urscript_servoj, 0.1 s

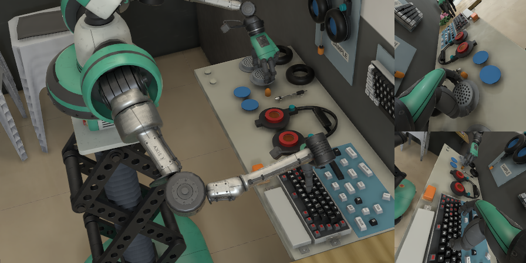R joints 18 56 -7 89 91 -83 -67, 446 -367 86, 1 0 -100, 34 94 0, 71, tips 15 4 124, 24 90 125, 6 90 125, -10 40 66, -21 39 59. L joints 68 45 -80 77 107 -56 -61, 524 162 40, 0 1 -100, -18 98 1, 59, tips 15 -8 124, 24 -82 125, 6 -83 125, -10 -40 59, -21 -40 54. Torso joints 327. Base. Camera -58 -1369 1249, 16 73 -66, 95 -29 -9
servoj([0.3105, 0.9852, -0.1219, 1.5498, 1.5896, -1.4503, -1.1631]) # right
rq_move(66) # right
set_thumb([0.015, 0.004, 0.124]) # right
set_index([0.024, 0.090, 0.125]) # right
set_middle([0.006, 0.090, 0.125]) # right
set_ring([-0.010, 0.040, 0.066]) # right
set_little([-0.021, 0.039, 0.059]) # right
servoj([1.1839, 0.7912, -1.3939, 1.3398, 1.8650, -0.9855, -1.0706]) # left
rq_move(98) # left
set_thumb([0.015, -0.008, 0.124]) # left
set_index([0.024, -0.082, 0.125]) # left
set_middle([0.006, -0.083, 0.125]) # left
set_ring([-0.010, -0.040, 0.059]) # left
set_little([-0.021, -0.040, 0.054]) # left
set_torso([0.327])
set_base([0.000, 0.000, 0.0000])

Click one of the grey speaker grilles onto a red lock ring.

servoj([0.3121, 0.9834, -0.1238, 1.5456, 1.5886, -1.4500, -1.1659]) # right
rq_move(65) # right
set_thumb([0.015, 0.003, 0.124]) # right
set_little([-0.021, 0.040, 0.059]) # right
servoj([1.2532, 0.7658, -1.4350, 1.4205, 1.8299, -0.9692, -0.9269]) # left
rq_move(137) # left
set_thumb([0.016, -0.026, 0.123]) # left
set_index([0.023, -0.072, 0.124]) # left
set_middle([0.006, -0.074, 0.123]) # left
set_ring([-0.010, -0.041, 0.058]) # left
set_little([-0.021, -0.040, 0.052]) # left
set_base([0.000, 0.000, -0.0002])
